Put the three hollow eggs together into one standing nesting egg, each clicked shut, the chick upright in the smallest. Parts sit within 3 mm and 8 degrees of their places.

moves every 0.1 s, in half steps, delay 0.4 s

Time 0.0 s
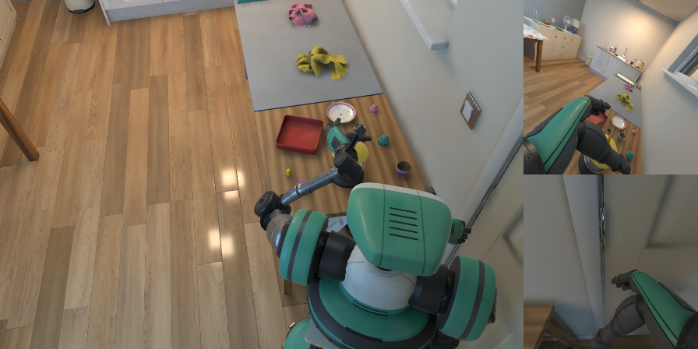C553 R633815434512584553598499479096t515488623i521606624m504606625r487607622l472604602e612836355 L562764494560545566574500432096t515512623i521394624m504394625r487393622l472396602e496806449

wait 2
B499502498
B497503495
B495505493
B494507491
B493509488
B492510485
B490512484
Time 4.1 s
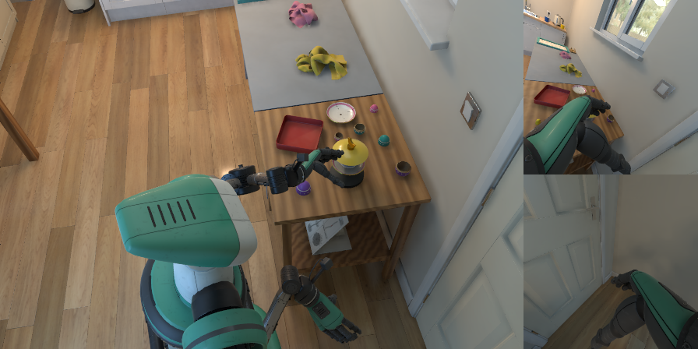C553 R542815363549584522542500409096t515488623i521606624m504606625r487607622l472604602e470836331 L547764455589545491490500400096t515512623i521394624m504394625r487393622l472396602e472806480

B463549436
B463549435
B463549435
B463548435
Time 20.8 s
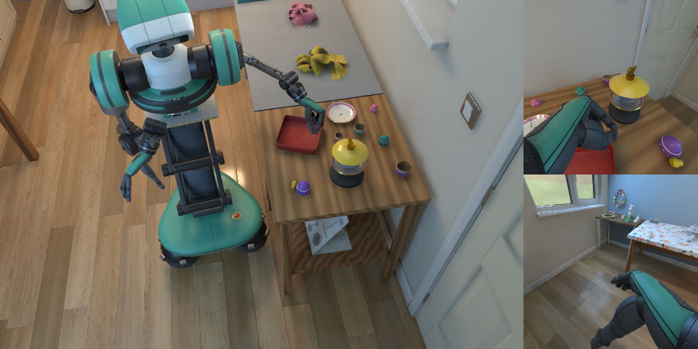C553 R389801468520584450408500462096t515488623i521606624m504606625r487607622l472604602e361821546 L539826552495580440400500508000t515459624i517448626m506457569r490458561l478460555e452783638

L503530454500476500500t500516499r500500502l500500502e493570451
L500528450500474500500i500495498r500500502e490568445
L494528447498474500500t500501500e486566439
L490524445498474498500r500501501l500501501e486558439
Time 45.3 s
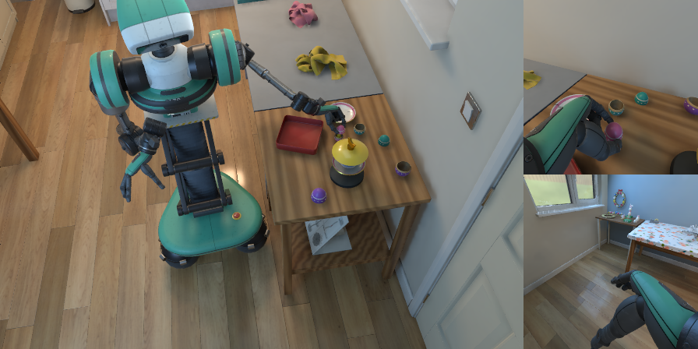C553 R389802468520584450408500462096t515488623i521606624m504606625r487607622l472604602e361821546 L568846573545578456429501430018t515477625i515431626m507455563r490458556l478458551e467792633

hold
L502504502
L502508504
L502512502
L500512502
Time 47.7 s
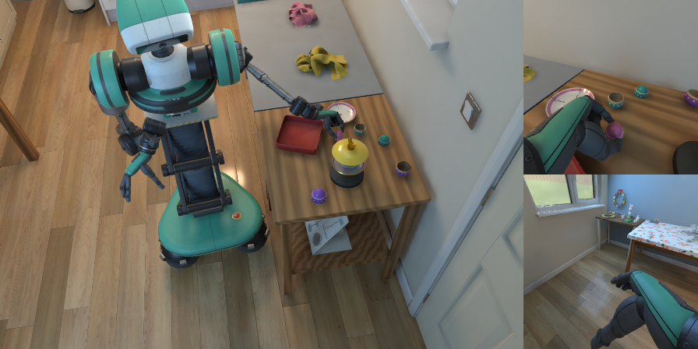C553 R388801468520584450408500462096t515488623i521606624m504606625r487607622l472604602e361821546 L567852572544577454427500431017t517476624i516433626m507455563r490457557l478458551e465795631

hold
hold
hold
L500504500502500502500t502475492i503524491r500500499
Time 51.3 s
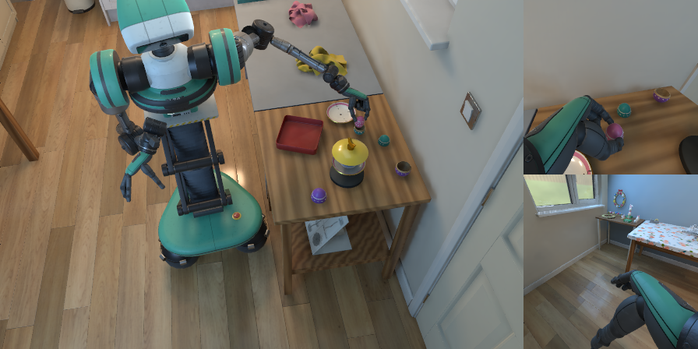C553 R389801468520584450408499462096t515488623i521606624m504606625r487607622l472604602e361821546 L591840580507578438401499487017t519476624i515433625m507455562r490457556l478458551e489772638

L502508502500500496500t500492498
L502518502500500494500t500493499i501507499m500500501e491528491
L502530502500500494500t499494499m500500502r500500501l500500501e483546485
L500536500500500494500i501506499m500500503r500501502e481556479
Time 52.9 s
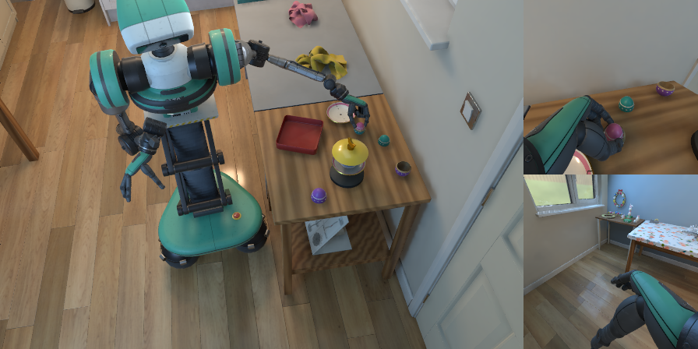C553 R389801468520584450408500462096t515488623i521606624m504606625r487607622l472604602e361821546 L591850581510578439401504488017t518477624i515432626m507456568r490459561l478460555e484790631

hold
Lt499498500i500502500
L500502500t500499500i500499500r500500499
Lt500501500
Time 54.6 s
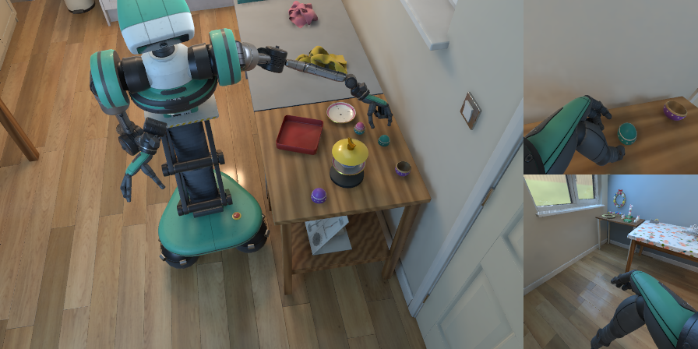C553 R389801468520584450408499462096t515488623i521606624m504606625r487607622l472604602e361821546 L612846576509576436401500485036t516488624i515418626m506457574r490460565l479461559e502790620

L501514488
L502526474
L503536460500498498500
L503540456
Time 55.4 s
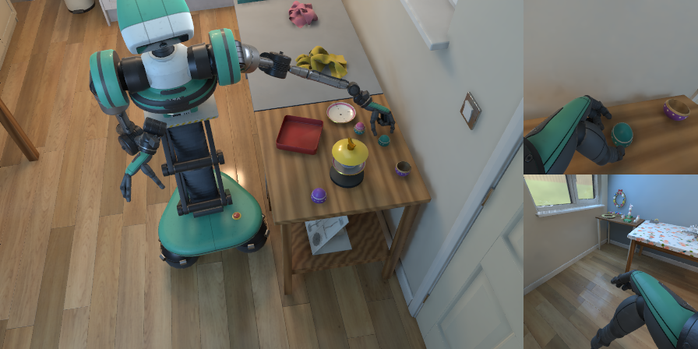C553 R389801468520584450408500462096t515488623i521606624m504606625r487607622l472604602e361821546 L614853569510576435401500485036t515488624i515418626m506457574r490460566l479461559e506793614

hold
hold
hold
Lt499497500i500502500
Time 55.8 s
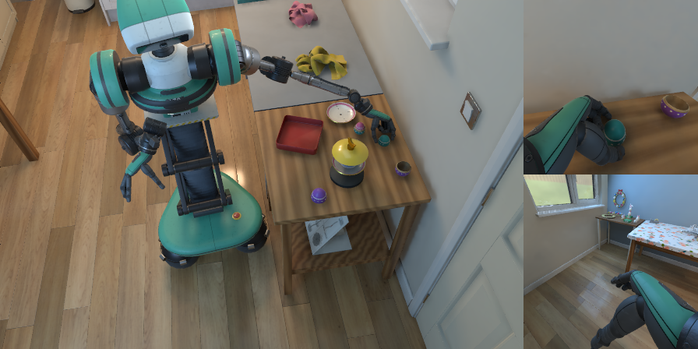C553 R389801468520584450408500462096t515488623i521606624m504606625r487607622l472604602e361821546 L615857565510576435401500484036t515488624i515418626m506457574r490460566l479461559e507795610

Lt499495500i500504500
Lt500495500i500505500
Lt500496500i500505500
Lt500496500i500506500
Lt500496500i500506500
Lt500499500i500503500
Lt501495499i501506499m500500499r500500499l500500499
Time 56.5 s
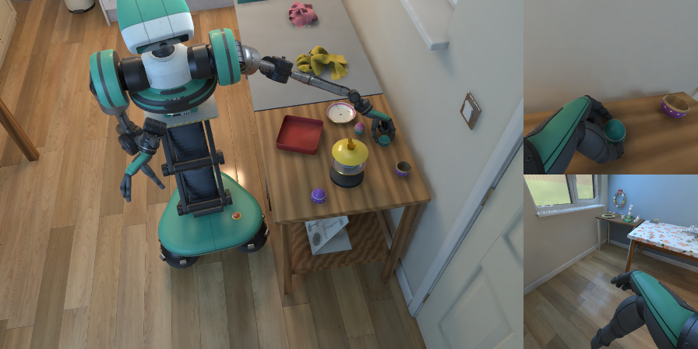C553 R389801468520584450408500462096t515488623i521606624m504606625r487607622l472604602e361821546 L615857565511576435401500484030t515484624i515421626m506457574r490460566l479461559e507795610

Lt501490498i501510498m500500497r500500497l501500497
Li501510498
L498496500t500488498i501511498m500500497r500500497
L494488504m500500497r500500497l501500498
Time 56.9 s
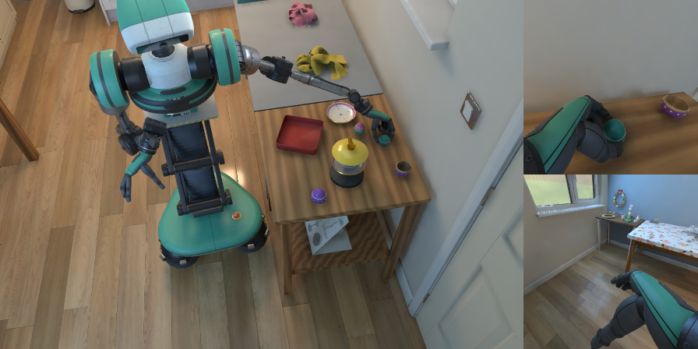C553 R389801468520584450408500462096t515488623i521606624m504606625r487607622l472604602e361821546 L615857565511576435401500484027t515483625i515425626m506457574r490460566l479461559e507795610

L487474509500502500500m500500497l500500498
L477456518m500500497r500500497l500500498
L466442524500502500500m501500497r500500497l500500498e469468562
L456436531500502500500
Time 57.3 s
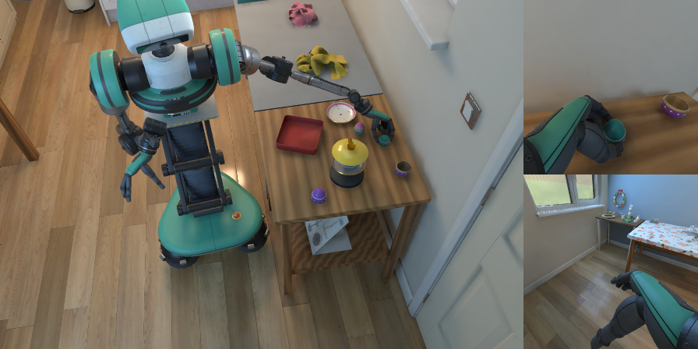C553 R389801468520584450408499462096t515488623i521606624m504606625r487607622l472604602e361821546 L615857565510576435401500484026t515482624i515426625m506457571r490460563l479461557e507795610

L451436535500504500500m500500497r500499498l500499498
L443450540
L437468542498504500500e429508535
L441492540m500499499r499499499l500499499e432520519
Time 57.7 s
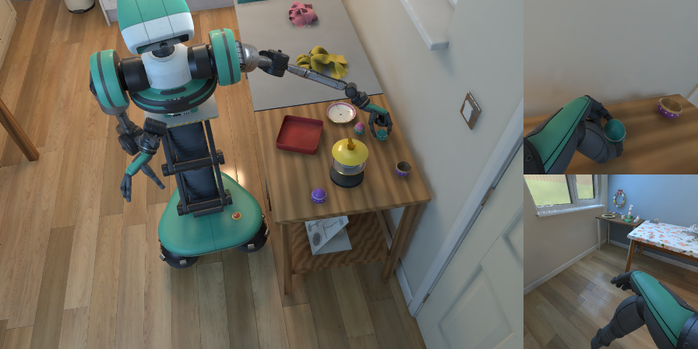C553 R389801468520584450408499462096t515488623i521606624m504606625r487607622l472604602e361821546 L610849569510576436401500485025t515482624i515426625m506457567r490460559l479461554e503791619

L454510533498504502500
L470516520
L483514511t501489498m500499499r500498499l500499499
L494508504
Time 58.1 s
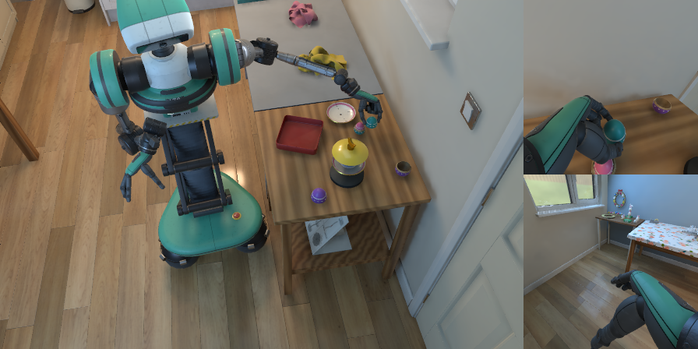C553 R389801468520584450408499462096t515488623i521606624m504606625r487607622l472604602e361821546 L599839576509576436401501487025t515482624i515426625m506457564r490460558l479460552e491787630

L498502502
hold
hold
hold
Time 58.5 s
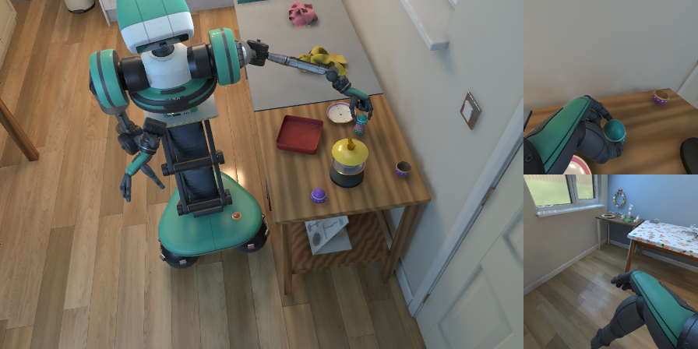C553 R389801468520584450408500462096t515488623i521606624m504606625r487607622l472604602e361821546 L592841581507576435401500488026t515482624i515426625m506456563r490458557l478459551e483789631

L498508498
L498516496
L498524496
L498528498
L500524500
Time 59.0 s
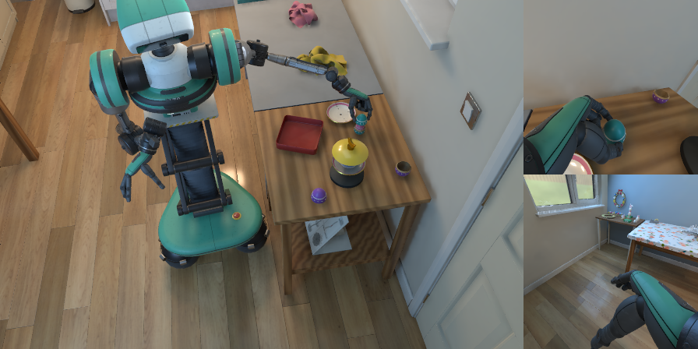C553 R389801468520584450408500462096t515488623i521606624m504606625r487607622l472604602e361821546 L592841582507575435401500489026t515482624i515426625m506455563r490457556l478458551e483789631

L500514500
hold
hold
hold
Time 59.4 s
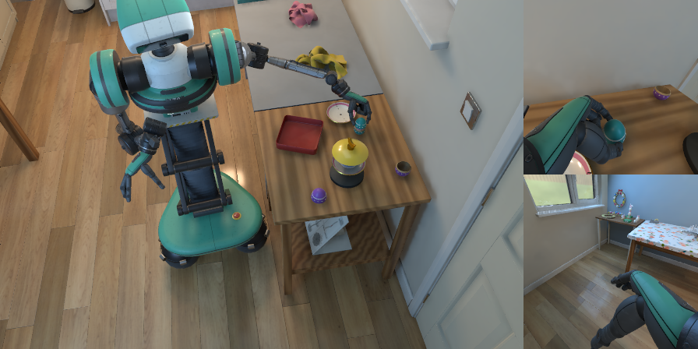C553 R389801468520584450408500462096t515488623i521606624m504606625r487607622l472604602e361821546 L591846581507575435401500489026t515482624i515426625m506455563r490457556l478458551e483791630

L500502502t502480496i502519495m500500501r500500501l501501501
Lt503468491i504531490m500500502
L498506502t504463488i505536487m500500501
L498508500t503462488r500500499
L498512500m500500499l500499499
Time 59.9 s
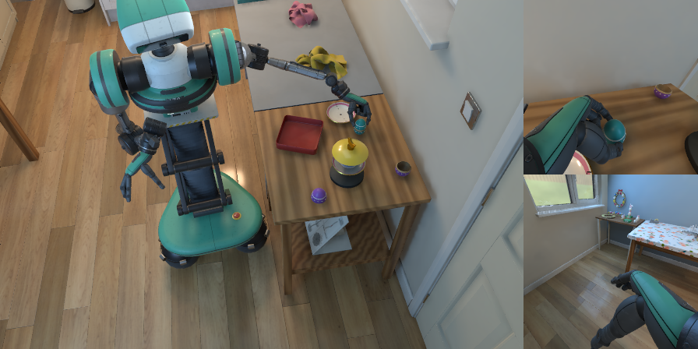C553 R389801468520584450408500462096t515488623i521606624m504606625r487607622l472604602e361821546 L591848581507575435401500489026t515482624i515426625m506455563r490457556l478458551e483792629

L500512500t504462487
L500512500
L500516500
L500518498
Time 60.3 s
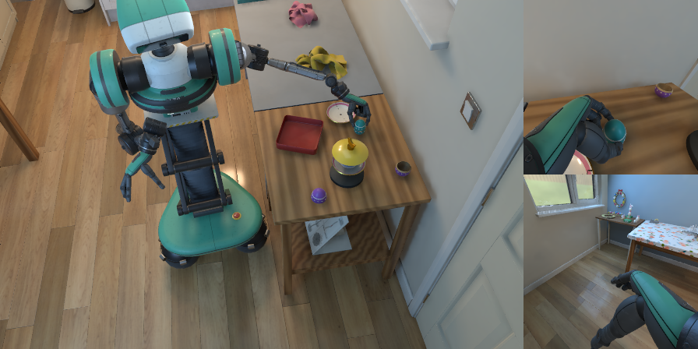C553 R389801468520584450408500462096t515488623i521606624m504606625r487607622l472604602e361821546 L591849581507575435401500489025t515481624i518428625m506455564r490457557l478459552e483793629

L500522498
L500526498
L498530498
L500532498t500463487i502536486
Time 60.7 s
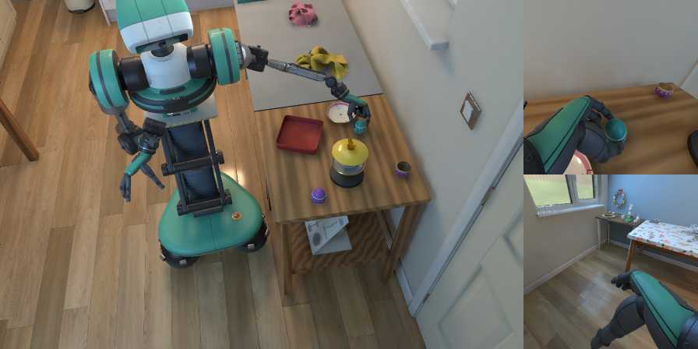C553 R388801468520584450408500462096t515488623i521606624m504606625r487607622l472604602e361821546 L591850581508575434401500489024t518481624i519427626m506455563r490457556l478458551e483794628

L500536498
L498540498
L504506500500500502500
L504504500
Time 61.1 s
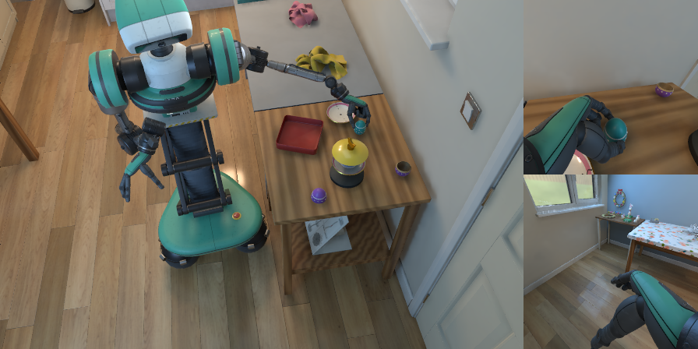C553 R388802468521584450408500462096t515488623i521606624m504606625r487607622l472604602e361821546 L591851582508575434401501489025t520481624i519427625m506455563r490457556l478458551e484795627

hold
hold
hold
hold
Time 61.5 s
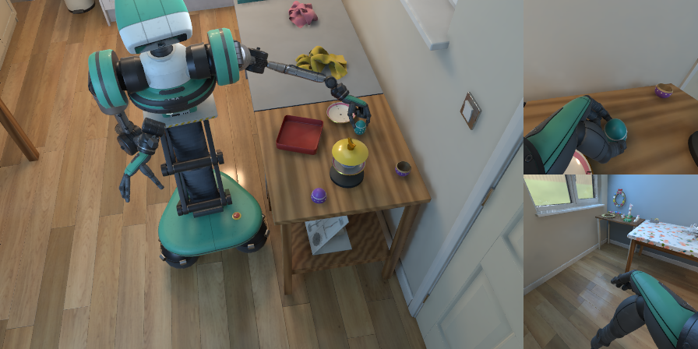C553 R388802468520584450408500462096t515488623i521606624m504606625r487607622l472604602e361821546 L592850581509574434401502489025t522482624i514429625m506455563r490457556l478458551e483795626

L507498488502498500500
L514486475502496500500t497469491i505528491m500500499r500499500
L528474452500492502500t497474494i504523494
L539464431500490502500t499478495i503520495
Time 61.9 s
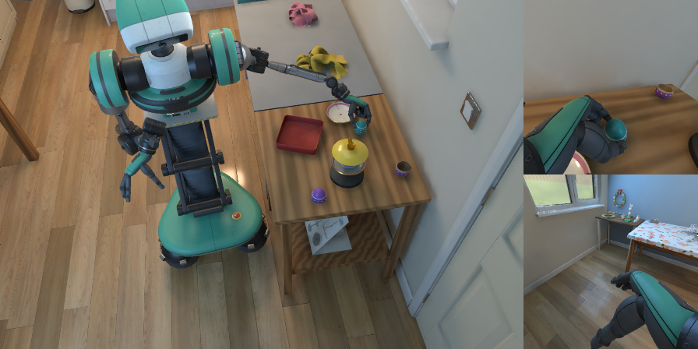C553 R388801468520584450408500462096t515488623i521606624m504606625r487607622l472604602e361821546 L592850581509574433401501489025t522482624i514429625m506455563r490457556l478458551e484795626

L546464415500490500500t500481496i503517496
L551466409502488500500t501483497i503515497
L553470408502486500500t501485497i502514497
L553472406500486500500t501485498i501513498
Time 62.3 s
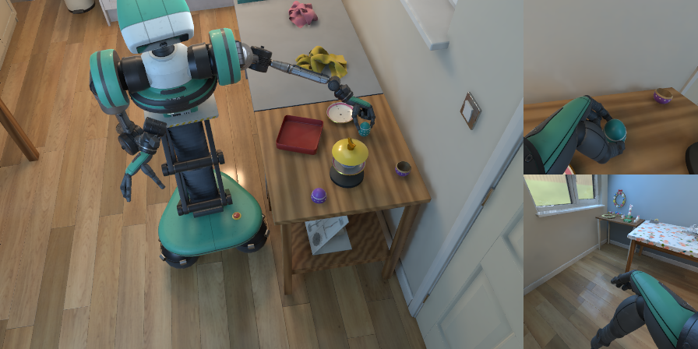C553 R389801468520584450408499462096t515488623i521606624m504606625r487607622l472604602e361821546 L596847574511575434401501485025t519482624i514428625m506455562r490457556l478458551e486794627

L553474406500486500500t501486498i501512498
L553478406502486502500t501487498
L553482406502486502500t501488498i502512498
L551484407502488500500
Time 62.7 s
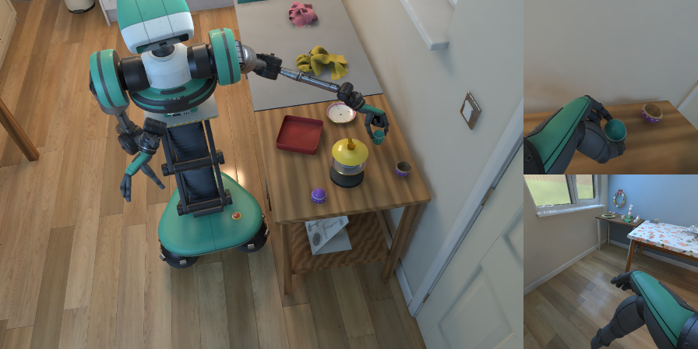C553 R389801468520584450408500462096t515488623i521606624m504606625r487607622l472604602e361821546 L607841556516575436403500476026t519482624i515427625m506455562r490457556l478458551e496797618

L544492421500490500500i501511498e546490423
L535500436500490500500t500489498e535488436
L523506460
L512508477502496500500
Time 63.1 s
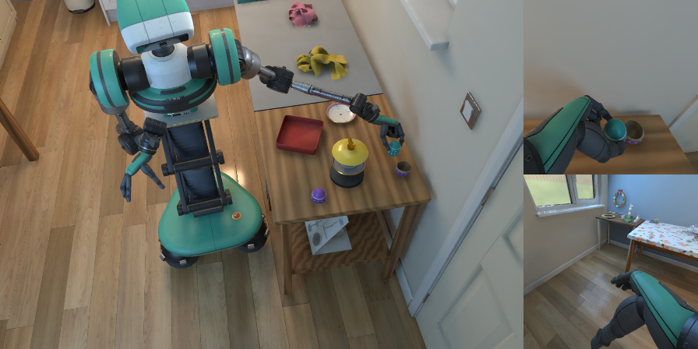C553 R389801468520584450408499462096t515488623i521606624m504606625r487607622l472604602e361821546 L618837536521576438406499467026t520482625i515427626m506455562r490457556l478458551e507800600

L505506490
hold
hold
hold
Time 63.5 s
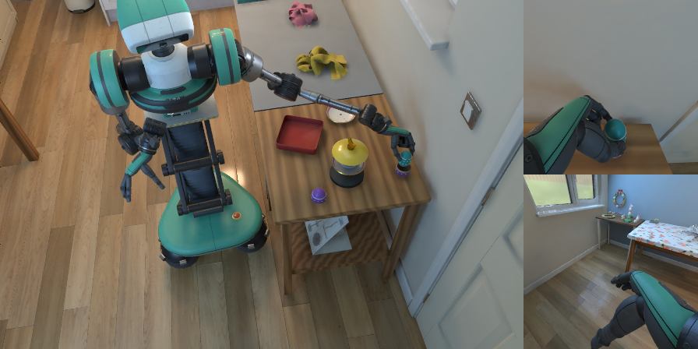C553 R389802468520584450408499462096t515488623i521606624m504606625r487607622l472604602e361821546 L625837525524576439407499462026t520482625i514427625m506455562r490457556l478458551e515798587

L498506502500500496500t500490499i501509499
L498514504500500494500t499492499i501508499m500500501
L500524502502500494500l500501501
L500530500502502494500t498493499i501507499m500500502r500501501
L500534500500506496500
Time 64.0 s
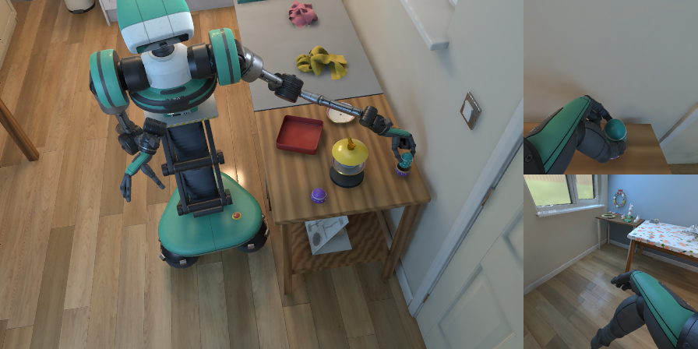C553 R389801468520584450408499462096t515488623i521606624m504606625r487607622l472604602e361821546 L625837524525576440408500462026t520482625i514427625m506455562r490457556l478458551e516798585

L500534500500512498500t498494499m500501502r500501502l501500501
L502524500500516500500l501500501
L502516502500520500500m500500502l501500501
L502510502500522500500i501506499m500500501
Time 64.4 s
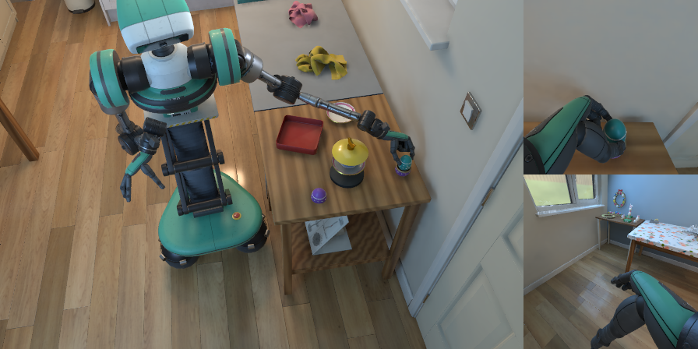C553 R389801468520584450408500462096t515488623i521606624m504606625r487607622l472604602e361821546 L625843524527576441407504463026t519482625i514426626m506455564r490457557l478459552e514799584

L502508502500524500500
L504504500500524500500m500500501r500500501l500501501
L504504502500522500500
L504504502500518502500t499494499
